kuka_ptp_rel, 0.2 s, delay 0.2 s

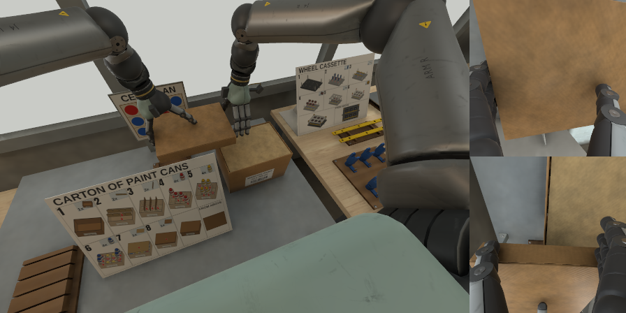R joints 114 31 -120 83 -68 29 -46, 613 -192 219, -1 18 -98, -99 -15 -2, 126, tips 0 -76 145, 23 74 147, 0 74 147, -23 74 147. L joints 110 14 -110 75 -69 29 -115, 614 23 238, -1 -22 -98, 0 -98 22, 126, tips 0 76 145, 23 -74 146, 0 -74 147, -23 -74 146. Torso joints 721. Base. Camera 127 -27 660, 57 -21 -79, -34 -94 0

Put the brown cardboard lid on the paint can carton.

R: GRIP(125.5)
L: PTP_REL {A1 0.00, A2 -0.06, A3 0.00, A4 -0.04, A5 -0.01, A6 0.01, A7 0.02}
SET_base({forward 0.0, left -4.8, turn_left 0.00})
